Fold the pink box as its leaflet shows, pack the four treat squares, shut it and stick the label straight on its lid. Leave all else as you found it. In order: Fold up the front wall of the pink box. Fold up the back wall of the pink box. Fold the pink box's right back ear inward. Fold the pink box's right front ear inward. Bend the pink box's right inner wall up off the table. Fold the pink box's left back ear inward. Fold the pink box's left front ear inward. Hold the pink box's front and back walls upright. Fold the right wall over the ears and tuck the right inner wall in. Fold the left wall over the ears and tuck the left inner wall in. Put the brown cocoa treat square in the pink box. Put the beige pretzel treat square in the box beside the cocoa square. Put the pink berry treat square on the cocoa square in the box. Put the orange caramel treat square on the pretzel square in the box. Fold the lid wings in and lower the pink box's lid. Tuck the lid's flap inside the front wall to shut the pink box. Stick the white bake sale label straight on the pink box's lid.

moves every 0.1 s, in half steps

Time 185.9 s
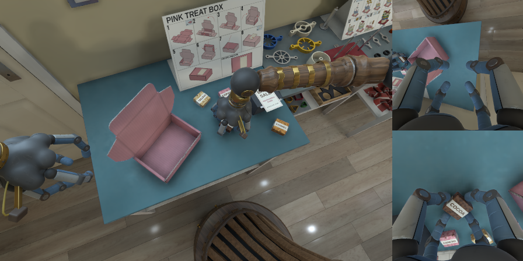C567 R537685337500600500418500557055t500463679i536500679m500538679r459500679e641599335 L421635281530595508458521412064t500541679i541500679m500458679r458500679e409550172

Rt500505500i496500500m500495500r504500500
Rt500499500i501500500m501500500r504500500
Rt500501499i498500499m500498499r501500499
Rt500505498i493500497m500493497r505500498
Rt500509497i488500496m500489496r509500497
Rt500509497i487500495m500487495r511500496
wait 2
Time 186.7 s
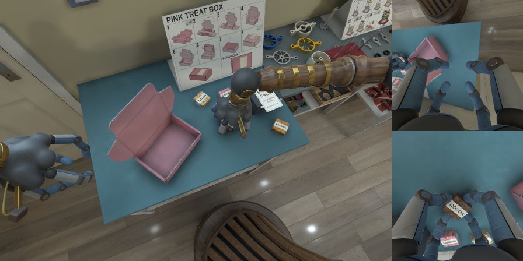C567 R537685337500600500418500557050t500466679i533500678m500536679r463500678e641599335 L421635281530595508458521412064t500541679i541500679m500458679r458500679e409550172

R502486499e497490508
R502468499e498484511
R502442499e499478515
R499422496500498500500e495472521
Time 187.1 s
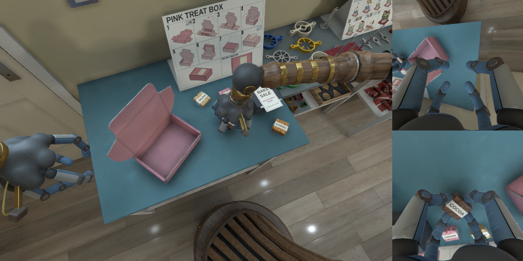C567 R538678337500600501418500557050t500466679i533500678m500536679r463500678e642596337 L421635281530595508458521412064t500541679i541500679m500458679r458500679e409550172

R479412489501490502500e477468530
R457418478501482502500e452470536
R433446466502470499500e422478537
R412476457503460501500e399484533
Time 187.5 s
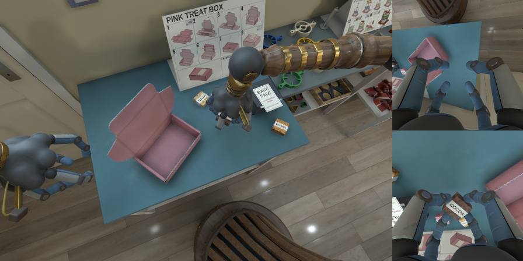C567 R529662333499600502411498545050t500466679i533500678m500536679r463500678e633590344 L421635281530595508458521412064t500541679i541500679m500458679r458500679e409550172

R402494452503458501500e391490527
R403498454503458503500e390490521
R405498453503456503500
R407498454503456503500
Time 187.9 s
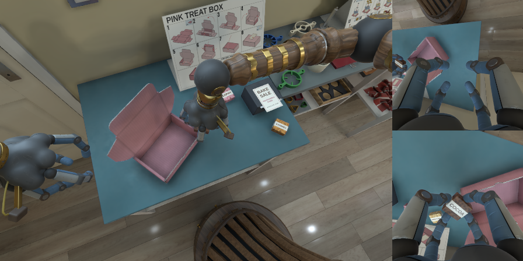C567 R507661323498600503401497514050t500466679i533500678m500536679r463500678e609587349 L421635281530595508458521412064t500541679i541500679m500458679r458500679e409550172

R412498457504460505500
R421498462504464505500e414486499
R444500472503474503500e435486499
R467500483501484502500
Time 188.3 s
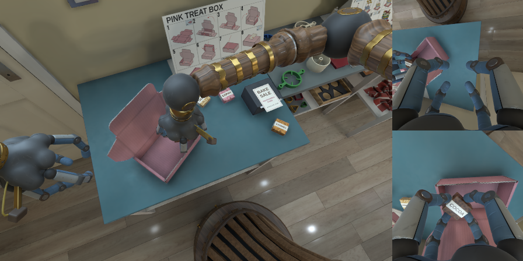C567 R490661315495600505401496488050t500466679i533500678m500536679r463500678e591584349 L420635280530595508458521412064t500541679i541500679m500458679r458500679e409550172

R486498492
hold
R504498500501500502500
hold
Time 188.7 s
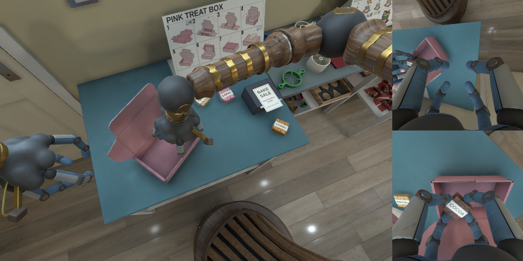C567 R488661315495600505401495484050t500466679i533500678m500536679r463500678e589584349 L421635281530595508458521412064t500541679i541500679m500458679r458500679e409550172

R503500501
R499508503
R493518505504500499500
R486534508507500495500
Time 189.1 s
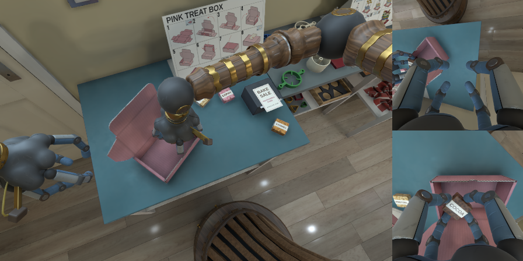C567 R487663315495600506401496484050t500466679i533500678m500536679r463500678e588585349 L421635281530595508458521412064t500541679i541500679m500458679r458500679e409550172

R481550512509500495500
R483562511507500495500
R490566506e478520483
R497554503
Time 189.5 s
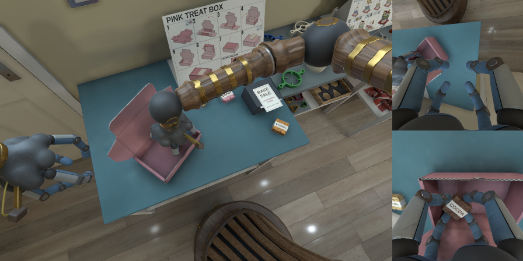C567 R483676318499600510401501484050t500466679i533500678m500536679r463500678e581588345 L420635281530595508458521412064t500541679i541500679m500458679r458500679e409550172

R503538501
R504526500
R503518501t500506498i492500497m501491497r508500497
R502508499t500502499i497500499m500497499r503500499
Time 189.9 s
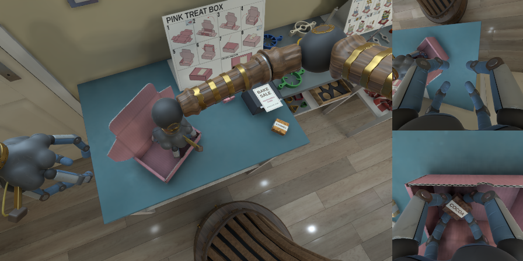C567 R483683318499599510401500484050t500466679i533500679m500536679r463500678e581591344 L421635280530595508458521412064t500541679i541500679m500458679r458500679e409550172

R502502499t500499500i501500500m500501500r499500500
Rt500499500m500501500r499500500
Rt500498500i502500500m500502500r498500500
Rt500498500i503500500m500502500r498500500
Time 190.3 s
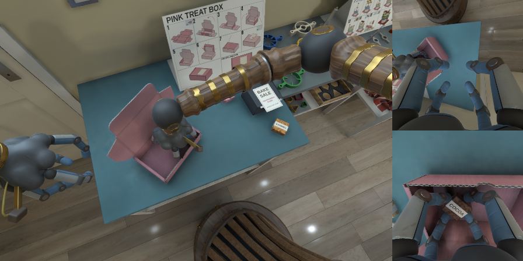C567 R483684318499600510401500484054t500464679i534500678m499538679r460500679e581591344 L421635280530595508458521412064t500541679i541500679m500458679r458500679e409550172

Rt500495500i507500501m500504500r496500500
Ri509500501
Ri509500501r498500500
Ri508500501r501500500
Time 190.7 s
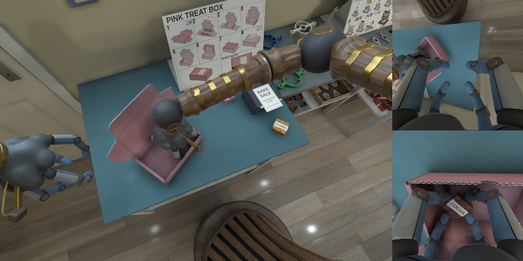C567 R483683318499600510401500484062t500459679i539500678m499541679r457500679e581591344 L421635280530595508458521412064t500541679i541500679m500458679r458500679e409550172

R502498499i507500501
R504488499r502500500
R504472499
R505446496i498501501
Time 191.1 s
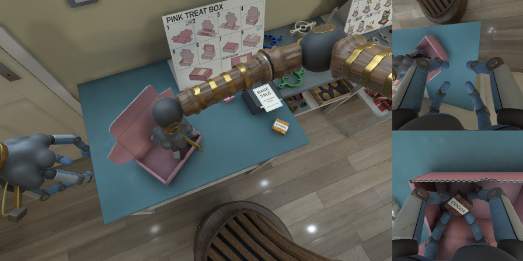C567 R483681318498599510401500484063t500459679i546500679m499542679r459500679e582591344 L421635281530595508458521412064t500541679i541500679m500458679r458500679e409550172

R510426494i496500500e501468519
R527416485500498500500i496500500e511462524
R542420486500496500500t500497500i500500499m501502500r497500500
R549446522497484499500t500491500i507500500m501508500r491500500
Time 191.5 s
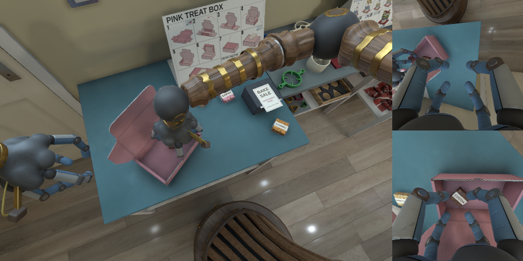C567 R488664316498599510401499483064t500458679i542500679m500542679r459500679e586584349 L420635280530595508458521412064t500541679i541500679m500458679r458500679e409550172

R549474565496472495500m500508500
R546494591494466496500e559460524
R540500598494466496500
R539500596495466498500
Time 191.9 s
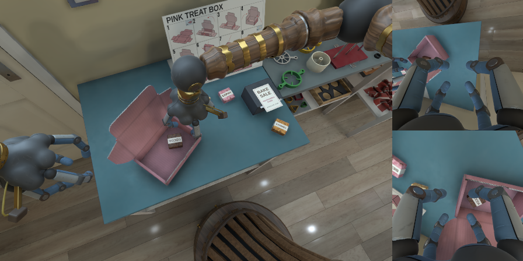C567 R498661333498600507408501460080t500450679i549500679m500550679r450500679e599575354 L421635281530595508458521412064t500541679i541500679m500458679r458500679e409550172

R539498594495466498500
R539498596497466497500e537468512
R539500594497466497500e530470510
R537500589497468497500e524476508
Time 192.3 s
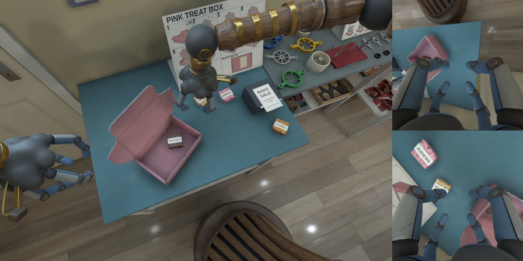C567 R506661354499600502422501438080t500450679i549500679m500550679r450500679e609569357 L421635281530595508458521412064t500541679i541500679m500458679r458500679e409550172

R532500576497472499500e517484504
R524498555499480498500
R514498531500488500500
R507498512
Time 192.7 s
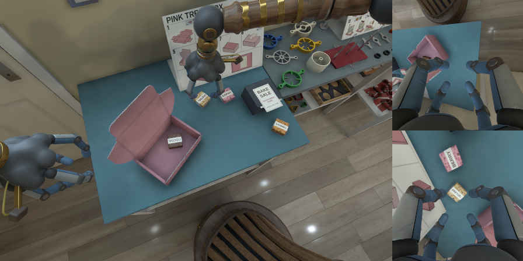C567 R511662366500600500433500426080t500450679i549500679m500550679r450500679e613566357 L421635281530595508458521412064t500541679i541500679m500458679r458500679e409550172

hold
hold
R499510498500502500500t500501500i499500500m500499500
R497528499500504500500t500504499i494500499m500494499r505500499
